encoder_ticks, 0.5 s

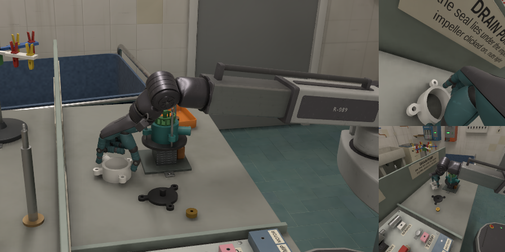R joints -17 100 195 -24 -72 42, 792 171 36, 0 0 -100, 92 -38 0, 48, tips 15 3 122, 15 95 121, 6 36 86, -9 32 79, -18 32 70. Torso joints 474. Base. Camera 734 1309 667, -9 -90 -42, -100 8 4
1851,3191,195,1778,1230,2522,48,15,3,122,15,95,121,6,36,86,-9,32,79,-18,32,70,474,0,0,2048

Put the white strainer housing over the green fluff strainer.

1851,3189,195,1778,1231,2523,26,16,16,122,15,80,123,7,35,83,-9,31,75,-17,32,68,474,0,0,2048
